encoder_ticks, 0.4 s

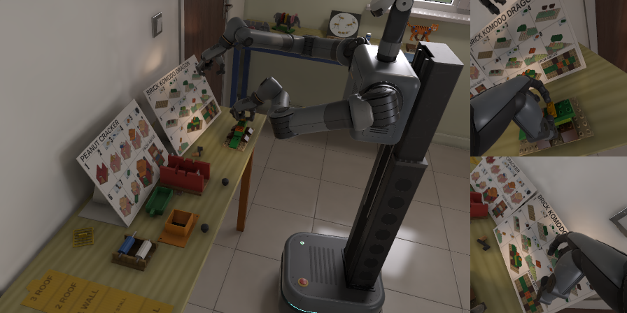R joints 45 62 -33 101 62 -70 23, 661 -261 252, 0 0 -100, 96 29 0, 29, tips 18 15 108, 27 77 109, 6 44 75, -13 40 67. L joints 68 4 -86 81 29 -76 104, 508 -226 74, -1 -13 -99, -100 0 1, 14, tips 17 -25 108, 26 -66 109, 6 -45 64, -13 -42 57. Torso joints 661. Camera 424 1286 977, 5 -81 -59, -99 -12 7
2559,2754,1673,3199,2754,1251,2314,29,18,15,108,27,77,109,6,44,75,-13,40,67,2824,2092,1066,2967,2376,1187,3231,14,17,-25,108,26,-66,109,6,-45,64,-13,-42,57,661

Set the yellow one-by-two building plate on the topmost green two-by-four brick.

2560,2753,1673,3196,2755,1252,2312,29,18,15,108,27,77,109,6,44,75,-13,41,67,2820,2086,1060,2953,2373,1195,3232,0,18,-31,106,25,-59,106,6,-45,64,-13,-41,57,661
